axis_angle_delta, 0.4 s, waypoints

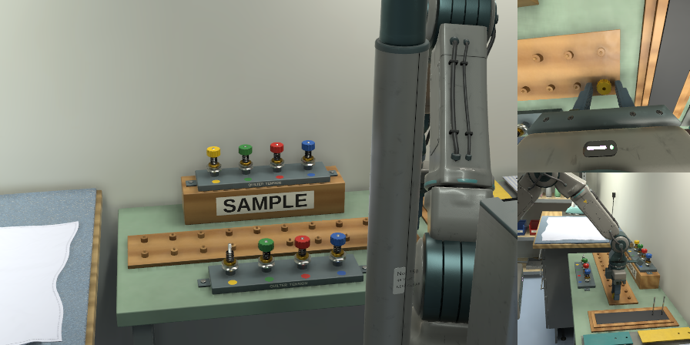R 546 -124 33, 0 1 -100, -8 -100 -1, 42. Base. Camera -845 466 791, 90 -20 -40, -22 -97 -2

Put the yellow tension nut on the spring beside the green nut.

position: 0.0 -0.1 -0.4; rotation: 0.09 -0.89 -0.45 0.1
base: 0.0 0.0 0.0
